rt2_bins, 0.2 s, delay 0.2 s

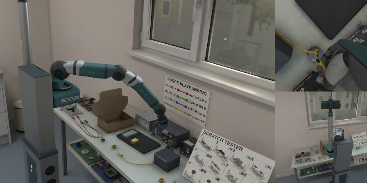R 591 -448 77, 20 -75 -63, 17 66 -73, 3, tips 18 34 106, 19 59 107, 6 45 64. Base. Camera -642 -1431 1012, 64 69 -36, 75 -66 6

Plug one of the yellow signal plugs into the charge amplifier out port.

0 132 127 119 126 128 135 255 128 128 128 128 128 128 128 128 128 128 128 128
